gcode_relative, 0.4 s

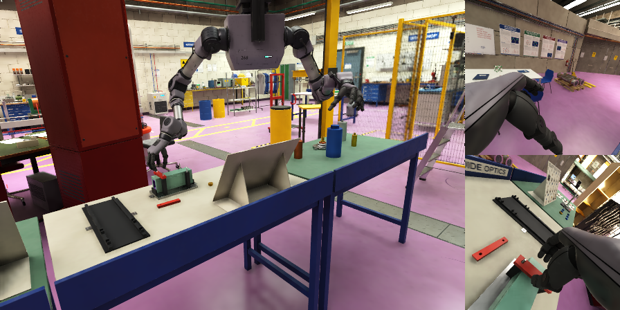R 197 -527 146, 1 -1 -100, 61 -79 1, 35, tips 15 21 125, 23 71 125, 5 70 125, -11 40 66, -27 38 59. L 459 262 427, 40 -63 -66, -92 -32 -24, 96, tips 15 12 123, 26 -105 124, 5 -106 125, -16 -106 122, -40 -102 103. Base. Camera 1521 -316 569, -95 11 -28, 13 99 -4

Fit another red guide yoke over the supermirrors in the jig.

T1 G91 G1 X40.5 Y14.4 Z-0.5 A-0.1 B0.2 C25.0 S36.0
